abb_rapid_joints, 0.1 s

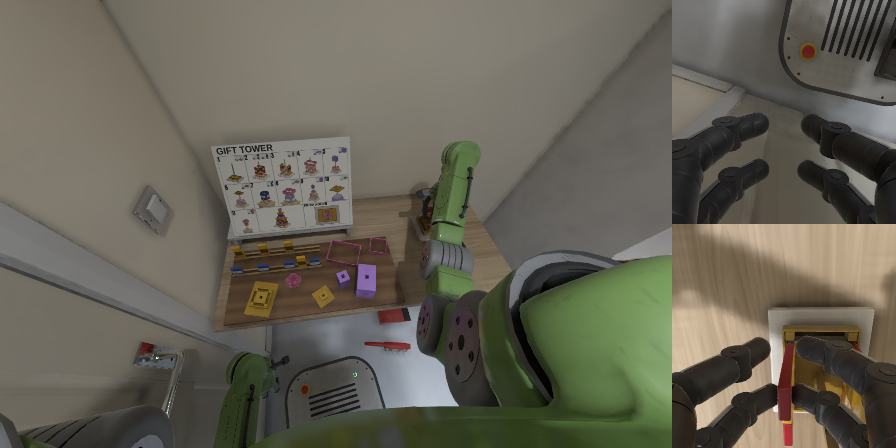R joints 32 22 36 55 108 158 85, 503 -474 965, -8 -1 -100, 99 -11 -8, 16, tips 18 -16 147, 18 16 147, -18 11 146, -18 -10 146. L joints -4 -53 33 88 23 -81 38, 196 190 678, 0 0 -100, -98 -20 0, 21, tips 18 18 146, 18 -18 147, -18 -18 147, -18 18 147. Torso joints 760. Base. Head -14 53. Camera 104 -19 1598, 58 -14 -80, -24 -97 0
T_ROB_R: MoveAbsJ [31.9,21.8,36.0,55.2,108.2,158.0,84.6], vmax, fine, tool0;
T_ROB_R: g_MoveTo 16.3;
T_ROB_R: Set_thumb [18.4,-16.2,146.7];
T_ROB_R: Set_index [18.4,16.1,146.8];
T_ROB_R: Set_middle [-18.4,11.0,145.8];
T_ROB_R: Set_ring [-18.4,-9.8,146.5];
T_ROB_L: MoveAbsJ [-3.8,-52.9,33.4,88.1,23.0,-81.1,38.4], vmax, fine, tool0;
T_ROB_L: g_MoveTo 20.5;
T_ROB_L: Set_thumb [18.4,18.4,146.4];
T_ROB_L: Set_index [18.4,-18.1,146.8];
T_ROB_L: Set_middle [-18.4,-18.1,146.8];
T_ROB_L: Set_ring [-18.4,18.0,146.6];
Set_torso [759.9];
Set_base [0.0,0.0,0.0];
Set_head [-13.9,53.3];

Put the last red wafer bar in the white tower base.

T_ROB_R: MoveAbsJ [31.7,21.4,36.6,55.2,107.8,158.5,84.3], vmax, fine, tool0;
T_ROB_R: g_MoveTo 16.5;
T_ROB_R: Set_thumb [18.4,-16.1,146.7];
T_ROB_R: Set_index [18.4,16.7,146.7];
T_ROB_R: Set_middle [-18.4,2.8,142.2];
T_ROB_R: Set_ring [-18.4,-1.7,143.3];
T_ROB_L: g_MoveTo 20.7;
T_ROB_L: Set_thumb [18.4,18.3,146.4];
T_ROB_L: Set_index [18.4,-17.7,146.9];
T_ROB_L: Set_middle [-18.4,-17.7,146.9];
T_ROB_L: Set_ring [-18.4,17.7,146.9];
Set_base [0.0,0.1,0.0];
